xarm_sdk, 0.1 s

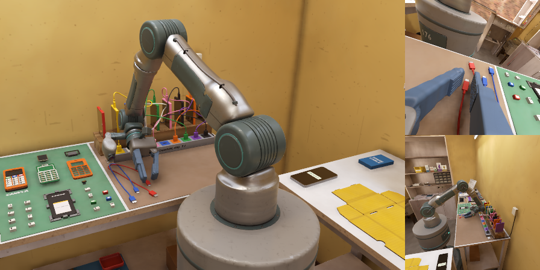R 309 253 27, -87 -22 -44, -28 95 9, 19. Base. Camera -764 212 622, 91 -11 -39, -11 -99 3
arm.set_servo_cartesian([309.5, 252.8, 27.4, 168.3, -63.3, -153.0])
arm.set_gripper_position(175)
base.move(0.0, 0.0, 0.0)

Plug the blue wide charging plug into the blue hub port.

arm.set_servo_cartesian([309.1, 251.6, 19.4, 168.3, -63.3, -153.0])
base.move(-0.1, 0.1, 0.0)
